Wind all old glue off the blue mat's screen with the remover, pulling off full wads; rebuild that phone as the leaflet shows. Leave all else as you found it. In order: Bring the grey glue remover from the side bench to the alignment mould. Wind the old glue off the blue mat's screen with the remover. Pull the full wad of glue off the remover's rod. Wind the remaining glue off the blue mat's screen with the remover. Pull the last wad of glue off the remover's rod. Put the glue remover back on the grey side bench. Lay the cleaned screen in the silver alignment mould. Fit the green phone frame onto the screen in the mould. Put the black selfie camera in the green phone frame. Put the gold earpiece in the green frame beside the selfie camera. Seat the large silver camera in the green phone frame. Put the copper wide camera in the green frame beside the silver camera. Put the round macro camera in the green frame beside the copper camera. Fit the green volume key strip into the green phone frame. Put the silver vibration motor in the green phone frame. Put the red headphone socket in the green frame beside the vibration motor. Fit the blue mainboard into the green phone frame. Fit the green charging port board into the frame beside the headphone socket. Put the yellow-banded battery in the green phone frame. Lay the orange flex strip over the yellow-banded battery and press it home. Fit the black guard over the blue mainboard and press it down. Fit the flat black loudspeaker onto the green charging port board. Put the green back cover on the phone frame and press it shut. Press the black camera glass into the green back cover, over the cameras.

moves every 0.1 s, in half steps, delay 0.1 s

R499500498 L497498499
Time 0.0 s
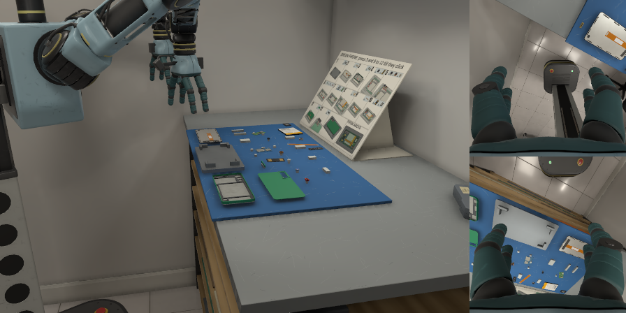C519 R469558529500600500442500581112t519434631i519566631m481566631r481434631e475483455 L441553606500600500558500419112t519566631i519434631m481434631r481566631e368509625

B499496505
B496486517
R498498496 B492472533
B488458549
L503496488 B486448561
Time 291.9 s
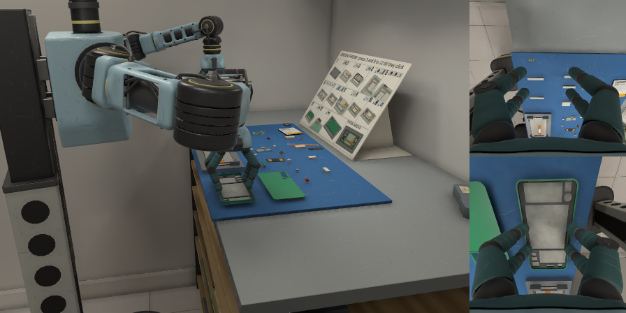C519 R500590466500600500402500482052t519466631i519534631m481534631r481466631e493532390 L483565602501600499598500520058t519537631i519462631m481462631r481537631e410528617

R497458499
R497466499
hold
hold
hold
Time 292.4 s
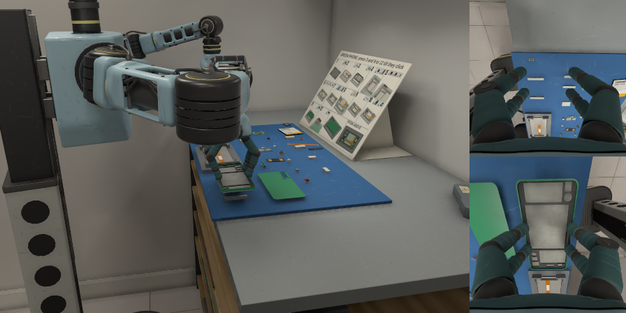C519 R500583466501600500402501482052t519466631i519534631m481534631r481466631e493530390 L483564602501600499598500520058t519537631i519462631m481462631r481537631e410528617

hold
R495498518
R489496538
R483496568
R480496589
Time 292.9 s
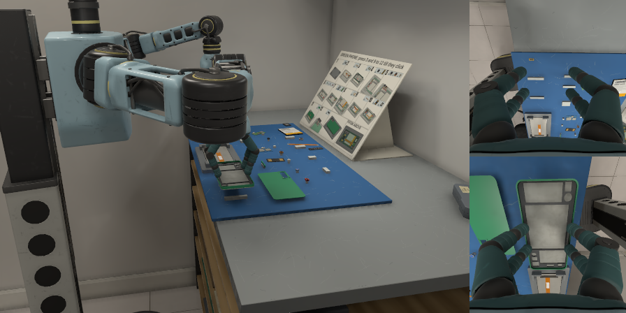C519 R500583470500600500402500482052t519466631i519534631m481534631r481466631e495530393 L483564601501600499598500520058t519537631i519462631m481462631r481537631e410528617

R476496609503498501500
R474494618
R471494622
R471494622e544502636
R471496622e533498635
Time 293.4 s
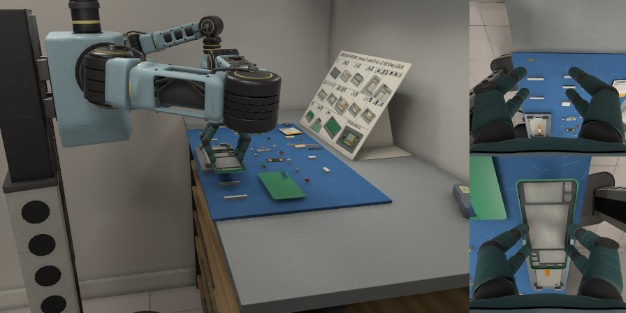C519 R495582492500600500402500481052t519466631i519534631m481534631r481466631e509533415 L483565602501600499598500520058t519537631i519462631m481462631r481537631e410528617

R473496621
R475500616
R476504604
R483516577 L498498496
R487526548
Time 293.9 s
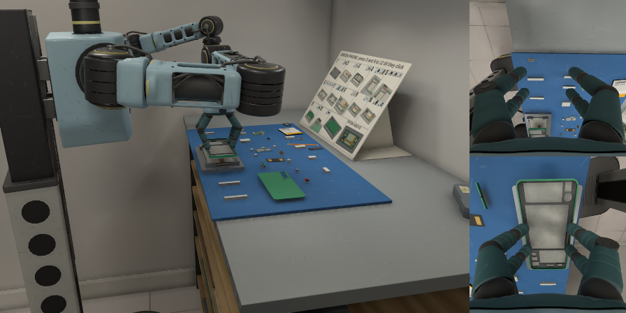C519 R491582516500600499402500481052t519466631i519534631m481534631r481466631e513533441 L483565602501600499598500520058t519537631i519462631m481462631r481537631e410528617

R494524520
hold
hold
hold
hold
R501504497
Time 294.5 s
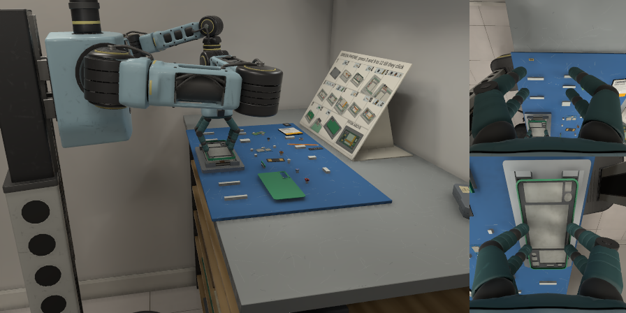C519 R490585521500600500402500481052t519466631i519534631m481534631r481466631e513535448 L483565602501600499598500520058t519537631i519462631m481462631r481537631e410528617

R501510497
R501514497
R500514496
R498514496
R499514498
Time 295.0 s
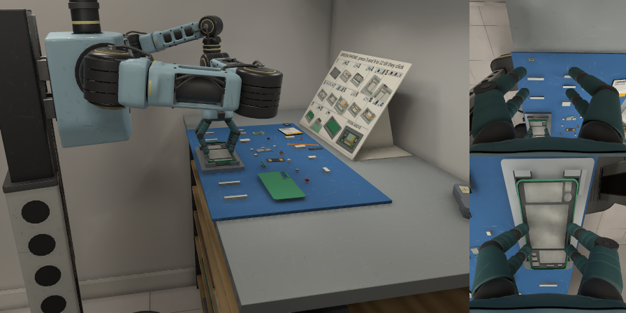C519 R490587520500600501402500481052t519466631i519534631m481535631r481466631e513535447 L483564602501600499598500520058t519537631i519462631m481462631r481537631e410528617

R500514500
R499512498
R499514498
R499516498
R499518498
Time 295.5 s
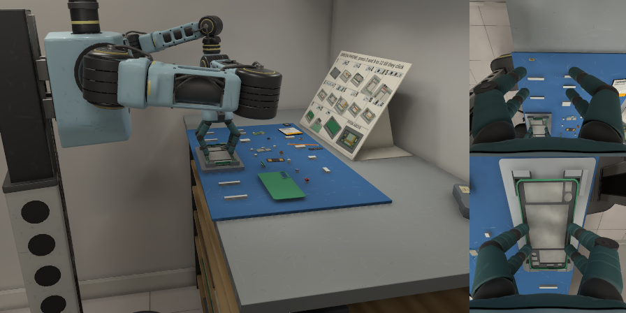C519 R490588520500600501402500481052t519466631i519534631m481535631r481466631e513536447 L483564602501600499598499520058t519537631i519462631m481462631r481537631e410528617

R499520498
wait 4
R500512500
R500508500
R499504498
R499500498
hold
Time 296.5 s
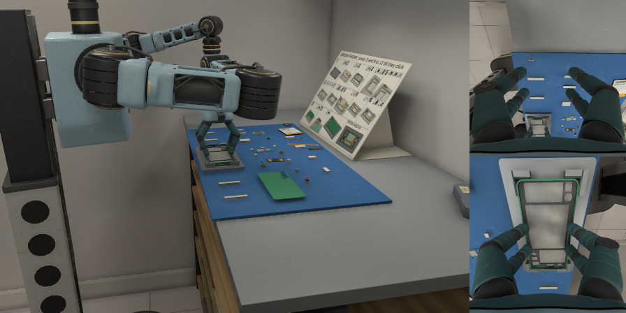C519 R490588520500600501402500481052t519466631i519534631m481535631r481467631e513536447 L483565602501600499598500520058t519537631i519462631m481462631r481537631e410528617

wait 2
Rt500510498i500483497m500483497r500516496
Rt500505500i500491499m500491499r500508499
Rt500498500i500500499m500500499r500499500
Rt500496500i500503500m500503500r500496500
Rt500496500i500504500m500504500r500495500
Rm500503500
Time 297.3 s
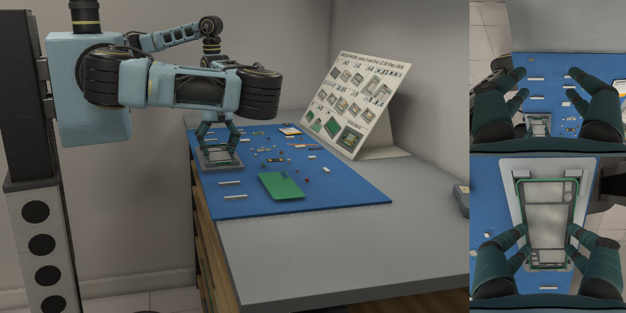C519 R490588520500600501402500481055t519464631i519535631m481536631r481465631e513536447 L483565602501600499598500520058t519537631i519462631m481462631r481537631e410528617

R499500498i500502500r500496499
Rr500497499
hold
Rr500501500
R499494498i500501500
R499486498
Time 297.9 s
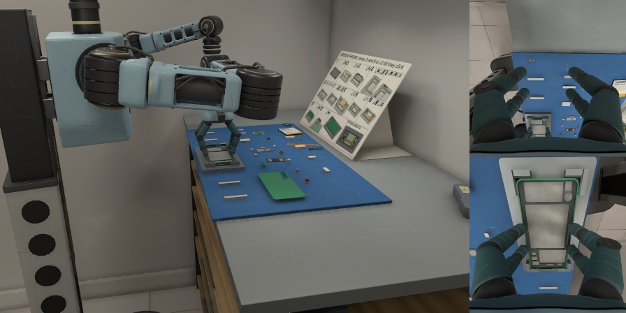C519 R490588521500600501402500481059t519463631i519537631m481538631r481461631e513536447 L483565602501600499598500520058t519537631i519462631m481462631r481537631e410528617

R499472498
R498462496
R498462496
hold
R499488498
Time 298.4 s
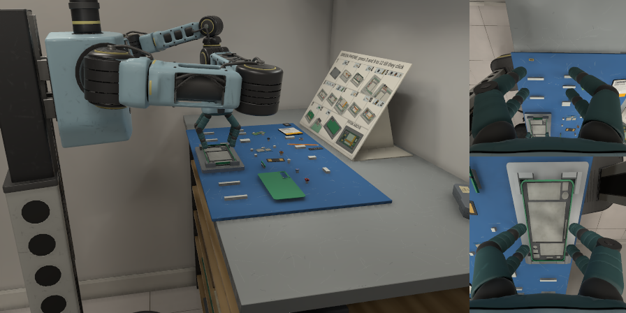C519 R490583520500600501402500481059t519462631i519538631m481538631r481462631e513534447 L483565602501600499598500520058t519537631i519462631m481462631r481537631e410528617

hold
hold
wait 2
Rt500496501i500504501m500504501r500496501
Rt500487502i500513502m500513502r500487502
Rt500479501i500522501m500522501r500478501
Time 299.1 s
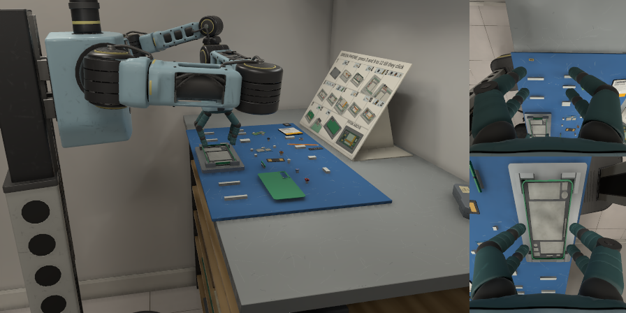C519 R490582521500600501402500481064t519460632i519540632m481540631r481460631e513533448 L483565602501600499598500520058t519537631i519462631m481462631r481537631e410528617

Rt500480499i500523499m500524499r500477499
Rt500484498i500517498r500483498
hold
hold
hold
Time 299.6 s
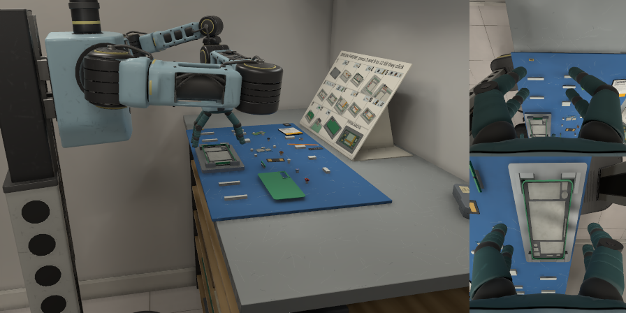C519 R490582521500600501402500481112t519434631i519566631m481565631r481435631e513533448 L483565602501600499598500520058t519537631i519462631m481462631r481537631e410528617

R511500515504500500500t500506500i500494500m500494500r500506500 L486498513
R526502532508498503500t500513500i500488500m500488500r500512500 L475498532
R545502558515496504500t500512500i500488500m500489500r500512500 L456500556
R559504578520494506500t500511500i500489500m500489500r500511500e495506527 L443500576
R570504593525492506500t500511499i500489500m500489500r500511500e493508532 L430500591
R578506600527492505500t500511494i500489496m500489497r500512495e490508545 L426498597
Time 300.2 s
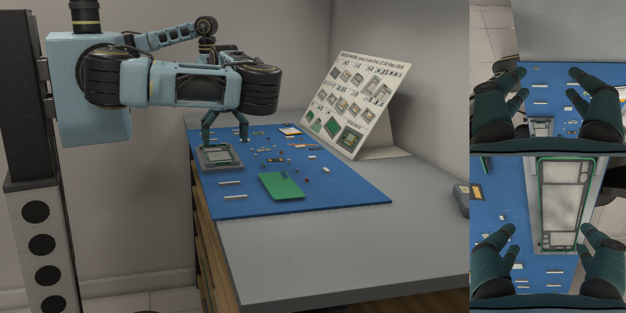C519 R496582529498600507402499479089t519448631i519553631m481553632r481447631e512534450 L478565609501600499598499520058t519537631i519462631m481462631r481537631e403528618

R580506604529492504500t500512488i500489491m500490492r500511490e487510548 L425498595
R583506605529492504500t500516483i500485484m500486485r500517482 L431498588
R583504605529492506500t500514486i500485484m500485484r500514485 L443498571
R582504603529492506500t500510490i500488487m500488486r500511488 L457498554
R577506598529492504500t500508494i500492491m500491490r500509492 L472498531
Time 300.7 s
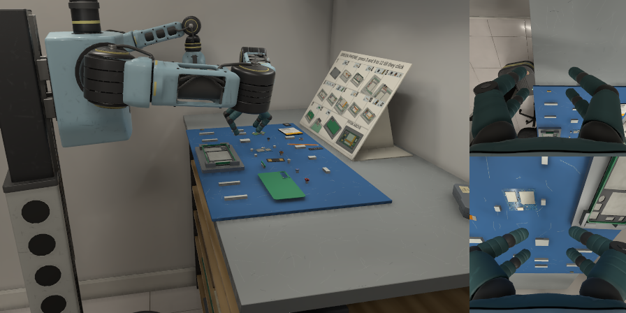C519 R512583550491597523404498473046t518470614i519533618m481533619r481469617e510536461 L464565628501600499598499520058t519537631i519462631m481462631r481537631e390527617

R572508592528494502500t500509497i500492495m500492494r500508495
R557514573522496501500t500510499i500491497m500491497r500509498
R539520550516498501500t500511500i500490499m500490499r500513499
R522516527t500505500i500489500m500488500
Rt500504500i500495500m500495500r500505500
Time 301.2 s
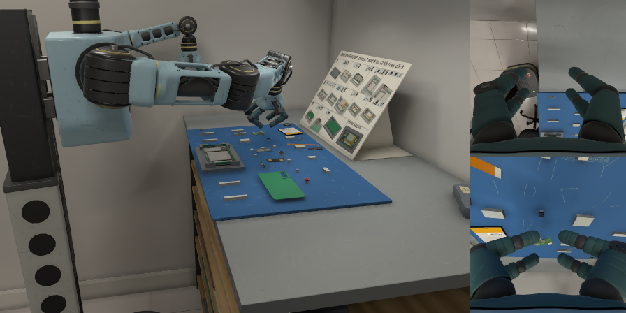C519 R526586568486592538405498468018t519485609i519519609m481519609r481482609e502537477 L461565633501600499598500520058t519537631i519462631m481462631r481537631e387526616

Ri500495500m500495500r500503500
Rt500503499i500497498m500497498r500503498
Rt500501500i500499500m500499500r500501500
R498500496502500499500i500499500m500499500 L499498498
Rr500500501
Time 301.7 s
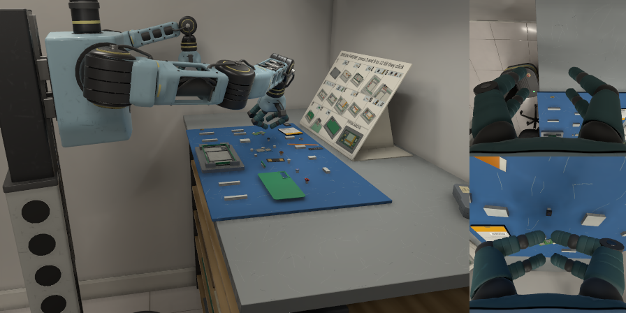C519 R527587570486591539405499468006t519490609i519512608m481512608r481489608e500537480 L461565633501600499598500520058t519537631i519462631m481462631r481537631e387526616

hold
hold
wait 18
R497496495 L500498496
hold
hold
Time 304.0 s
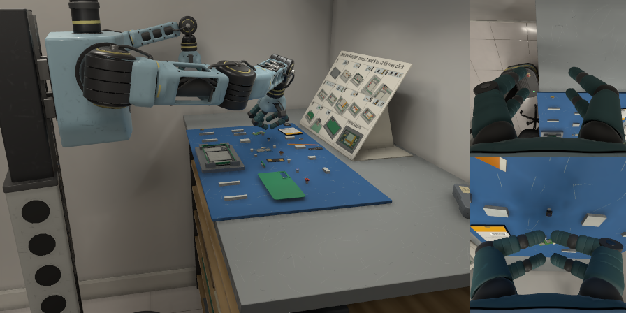C519 R527587570486591540405500468005t519489609i519511609m481511609r481489609e500537479 L461565633501600499598500520058t519537631i519462631m481462631r481537631e387526616

hold
hold
R498508496500506500500
R499518494500514500500
R501528493500518500500
R500532491502518499500
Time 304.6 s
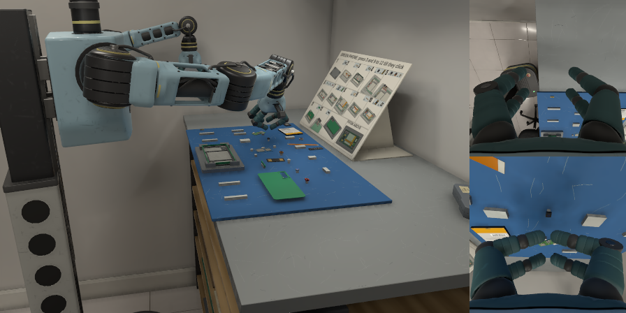C519 R527588570487591540404500470005t519489609i519511609m481511609r481489609e501538478 L461565633501600499598500520058t519537631i519462631m481462631r481537631e388526617

R499530494502512499500
R497526495
R498516496
R498508496
hold
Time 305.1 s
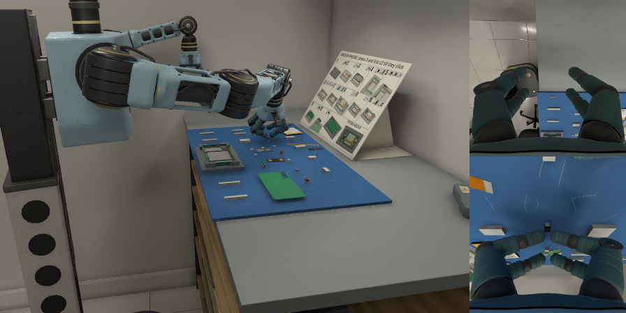C519 R527594569491591541402500478005t519489609i519511609m481511609r481489609e502542476 L461565633501600499598500520058t519537631i519462631m481462631r481537631e388526617

hold
hold
Rt500505500i500495500m500495500r500505500
hold
Rt500505500i500495500m500495500r500505500
Rt500501500i500499500m500499500r500501500
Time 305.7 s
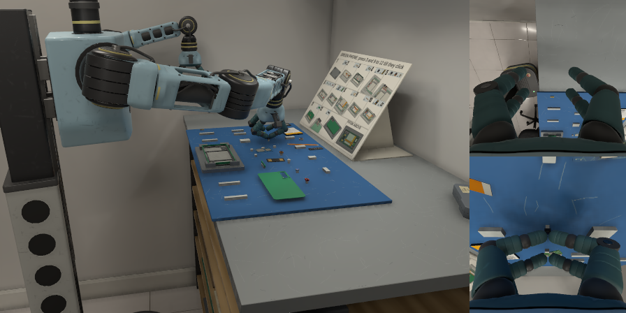C519 R527594569491591541402500478000t519493609i519508609m481508609r481492609e501542476 L461565633501600499598500520058t519537631i519462631m481462631r481537631e388526617

Rt500502498i500497497m500498498r500502498
Rt500502497i500496496m500497497r500503497
Rt500503497i500495496m500496497r500504497
Rt500503498i500495497
hold
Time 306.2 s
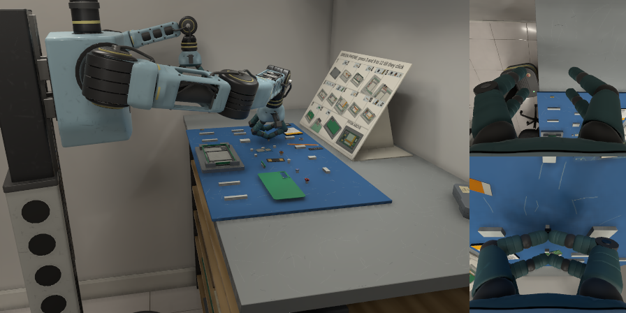C519 R527594569491591541402500478000t519493609i519508609m481506608r481494608e501542476 L461565633501600499598500520058t519537631i519462631m481462631r481537631e388526617

hold
R499492498
R499486498
R499474498
R498464496
R498458496
R498460496
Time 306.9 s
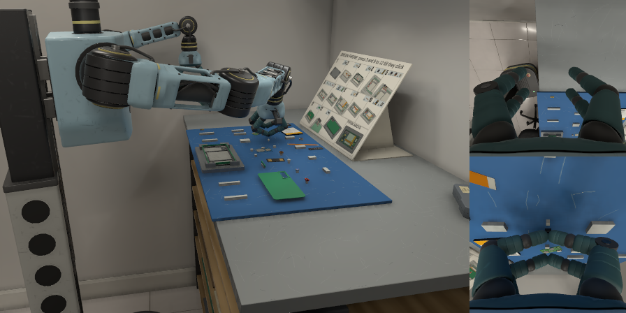C519 R527591569491591541402500478000t519493609i519508609m481506608r481494608e502541476 L461565633501600499598500520058t519537631i519462631m481462631r481537631e388526617

R498472496
hold
hold
hold
hold
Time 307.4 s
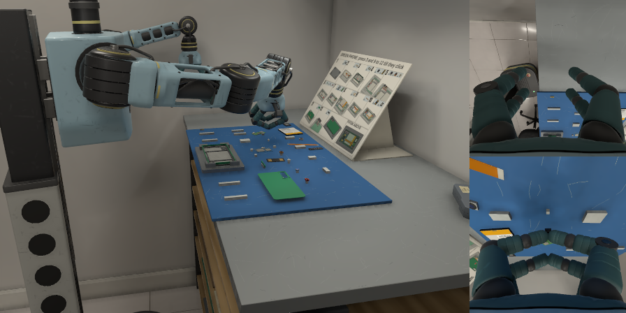C519 R527586569491591541402500478000t519493609i519508609m481506608r481494608e502539475 L461565633501600499598500520058t519537631i519462631m481462631r481537631e388526617

R481498489e509498482
R463498478502502499500
R438498463
R419498450503502501500
R403498440504500503500
R394498435504500503500
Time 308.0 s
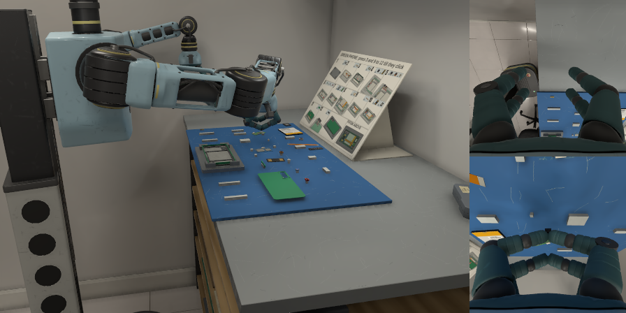C519 R520586565492590542402501480000t519493609i519508609m481506608r481494608e507540467 L461565633501600499598500520058t519537631i519462631m481462631r481537631e388526617

R389498433504500503500e519512427
R389498433504500503500e514508436
R387498434504500503500
R389500433504500505500
R395504437
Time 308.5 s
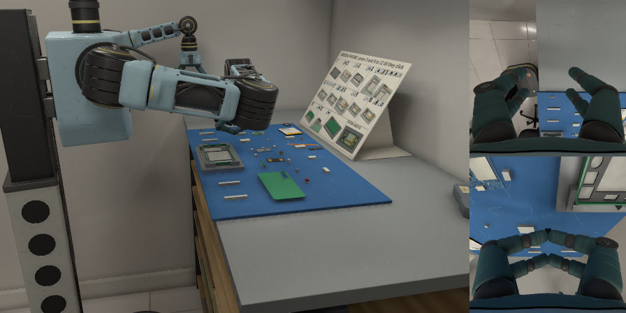C519 R498585553492589546402502481000t519493609i519508609m481506608r481494608e511542451 L461565633501600499598500520058t519537631i519462631m481462631r481537631e388526617

R405508443502500504500
R429518458501500502500
R453526471501500502500
R477524484
hold
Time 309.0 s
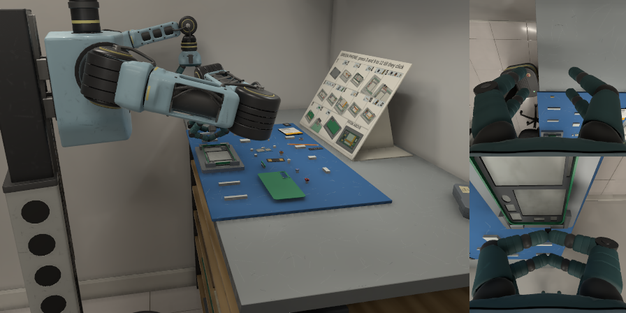C519 R481588543492588547402501481000t519493609i519508609m481506608r481494608e511546445 L461565633501600499598500520058t519537631i519462631m481462631r481537631e388526617

hold
hold
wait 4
R500500500
hold
hold
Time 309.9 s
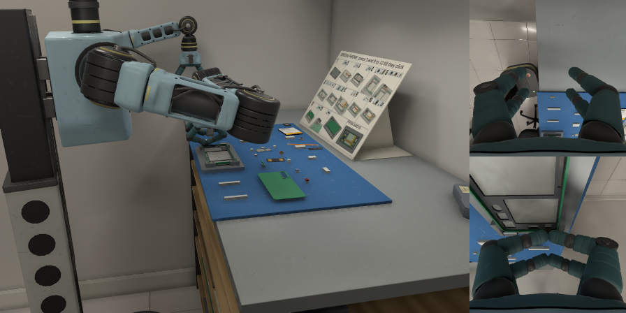C519 R480590542491588547402500481000t519493609i519508609m481506608r481494608e511547444 L461565633501600499598500520058t519537631i519462631m481462631r481537631e388526617

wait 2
R498500496495500498500
R498500496490500498500
R496504497488500497500
R496508497
R499508498495498498500
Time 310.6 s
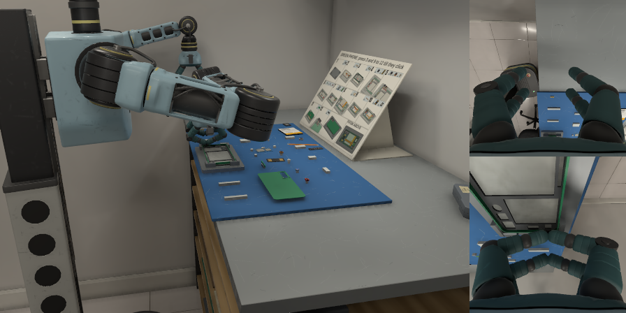C519 R480590542492590544402500481000t519493609i519508609m481506608r481494608e511546446 L461565633501600499598500520058t519537631i519462631m481462631r481537631e388526617

hold
hold
R498500496500500500500
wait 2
R499498498t500501499i500497498m500498499r500502499
Rt500501500i500501500m500499500r500499500
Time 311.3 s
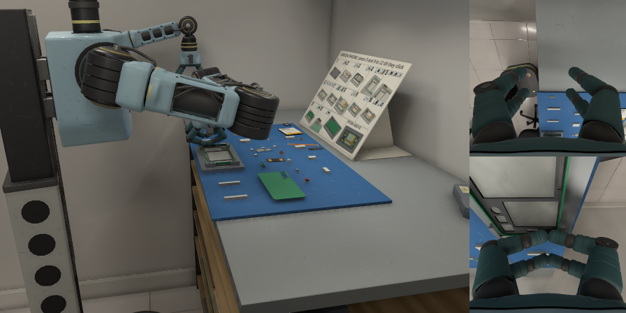C519 R480591542492591541402500480000t519493609i519508609m481506608r481494608e510546447 L461565633501600499598500520058t519537631i519462631m481462631r481537631e388526617

Rt500498500i500502500m500502500r500498500
Rt500497500i500503500m500503500r500497500
Ri500502500
Ri500501500
hold
hold
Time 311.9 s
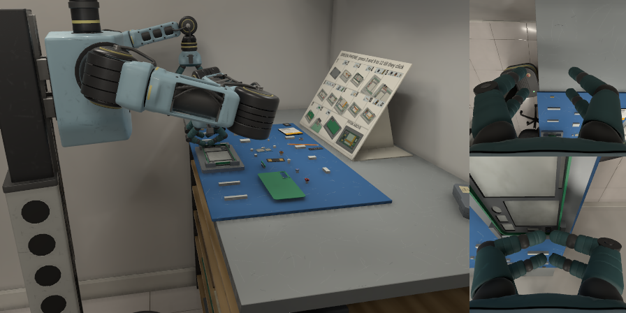C519 R480591542492591541402500480004t519490609i519510609m481509609r481491609e510546448 L461565633501600499598500520058t519537631i519462631m481462631r481537631e388526617

R498494496
R498486496
R499474498
R499462498
R499462498
hold
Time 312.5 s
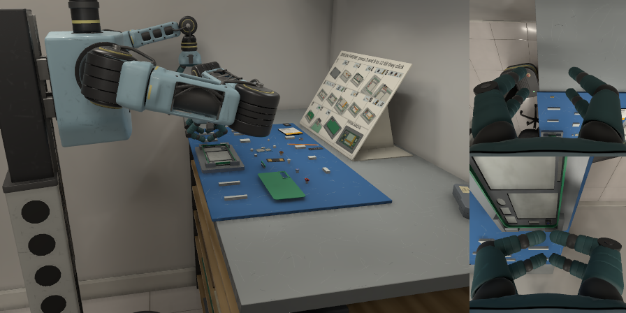C519 R480587542492591541402500480004t519490609i519510609m481509609r481491609e511544448 L461565633501600499598500520058t519537631i519462631m481462631r481537631e388526617

Rr500499500
hold
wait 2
Lt500504501i500496501m500496501r500504501
Lt500514502i500487502m500487502r500514502
Lt500523501i500478501m500478501r500523501
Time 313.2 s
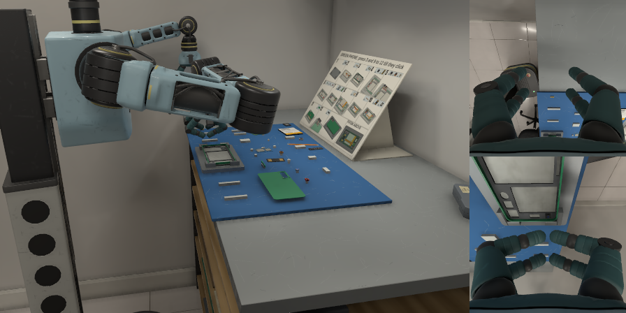C519 R480585542492591541402500480004t519490609i519510609m481509609r481490609e511543448 L461565633501600499598500520060t519538631i519462631m481462631r481538631e388526617

Lt500523499i500476499m500476499r500524499
Lt500515498
hold
hold
hold
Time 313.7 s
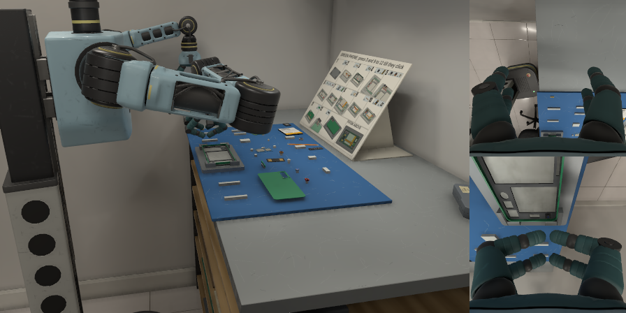C519 R480585542492591541402500480004t519490609i519510609m481509609r481490609e511543448 L461565633501600499598500520112t519565631i519436631m481435631r481564631e388526617

R508494481 L505506482496502500500t500494500i500506500m500506500r500494500
R521490461 L510516464491504500500t500488500i500512500m500512500r500488500
R539484433497500499500 L517532439486506498500t500489500i500512500m500511500r500489500
R551480412 L523542418481508498500t500489500i500511500m500511500r500489500
R560476398 L527552403476508496500t500489500i500511500m500511500r500489500
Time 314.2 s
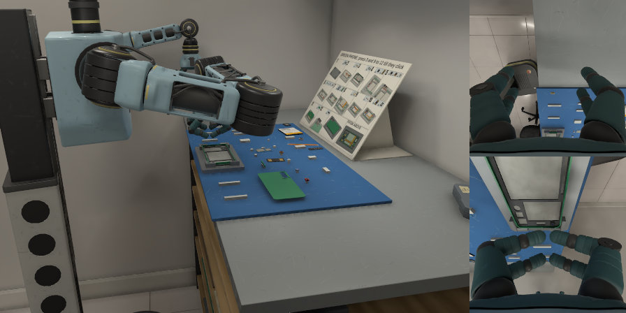C519 R483583536492591541402500480004t519490609i519510609m481509609r481490609e512542443 L463568627501600494598500517092t519554631i519446631m481446632r481554632e388527617

R563474390497500499500e491474383 L531556397474510497500t500489495i500511495m500511497r500489496
R566472387496500500500 L531560392473510495500t500489489i500511490m500510492r500489491
R567472384 L531560392471510496500t500484483i500517483m500514485r500485484
R567472384496500500500 L529558398473510495500t500486485i500515484m500515483r500485484
R567474384496500500500 L527556408476508496500t501490489i500511488m500512486r500489487
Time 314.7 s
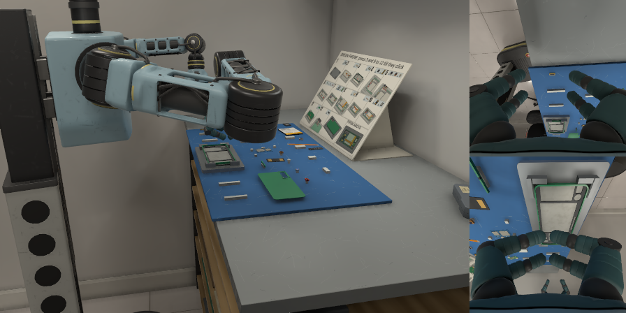C519 R497578514493592540402500481004t519490609i519510609m481509609r481490609e509538419 L469580606502597477599501510050t518532618i519466620m481464622r481535621e391529617

R568474386496500500500 L521550428480506496500t500492494i500508492m500509490r500492491
R570474385496500500500 L514544449486504498500t500491497i500508496m500508495r500492495e519508502
R569474383496500500500 L505528473t500490499i500509498m500509498r500491498
R567474384496498500500 L501514488t500495500m500510499r500490499
R567472384496498500500 Lt500495499i500506499m500506499r500494499
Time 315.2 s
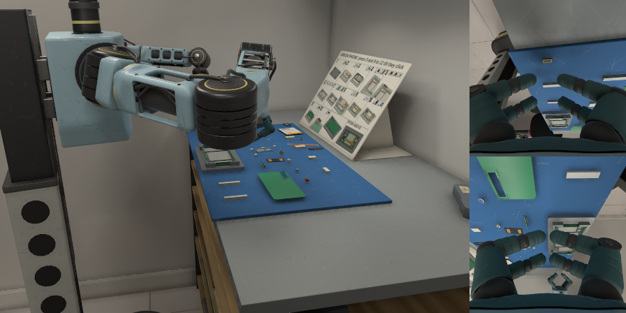C519 R511573490493592538402500481004t519490609i519510609m481509609r481490609e499533398 L473589594502594466600500507021t519517609i519480610m481479610r481521610e395532617

R568472386496500500500 Lt500497500i500505500m500505500r500495500
R570472385495500498500 Lt500498498i500503498m500503498r500497498
R568474386 Lt500495497i500508495m500508495r500492495
R565474390495500498500 Lt500498499i500503498m500503498r500497498
R560476397 Lt500496498i500506497m500505497r500495497
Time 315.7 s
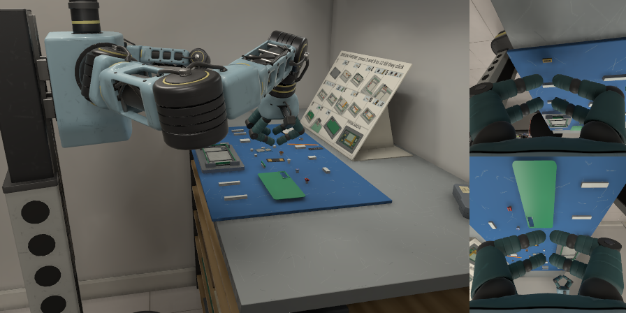C519 R525568467493593535402500480004t519490609i519510609m481509609r481490609e487529386 L473589593502594466600500507008t519512607i519488606m481488607r481512607e395532617

R549480417 Lt500502502i500498503m500498503r500502503
R536484436
R521490461 Lr500503503
R510494480497500499500
hold
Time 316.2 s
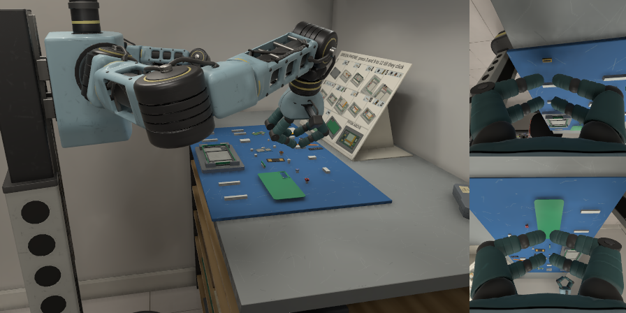C519 R533564453493594534402500481004t519490609i519510609m481509609r481490609e483528382 L473589593502594466600500507010t519513609i519487609m481487609r481513609e395532617

hold
hold
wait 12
R496500502 L498500501
hold
hold
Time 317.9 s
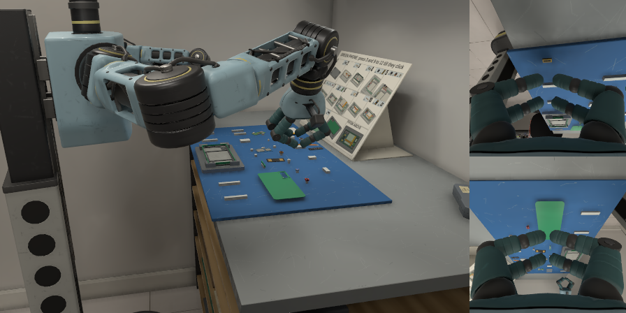C519 R533564453494594533402500481004t519490609i519510609m481509609r481490609e483528382 L473589593502594466600500507010t519513609i519487609m481487609r481513609e395532617

hold
hold
L497510499500494500500
L496520497500490500500
L496530497500488500500
L496532497502488499500
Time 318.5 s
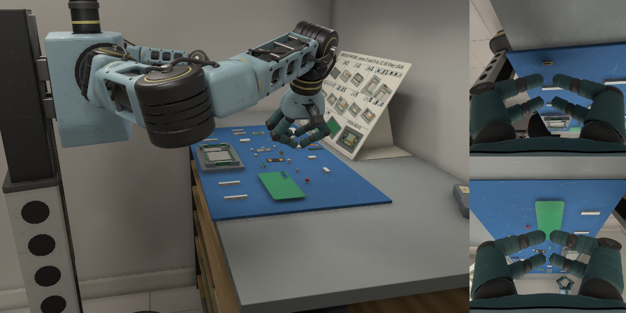C519 R533564453494594533402500481004t519490609i519510609m481509609r481490609e483528382 L473591593503594466600500510010t519513609i519487609m481487609r481513609e395532617

L499530498
L499526498
hold
hold
hold
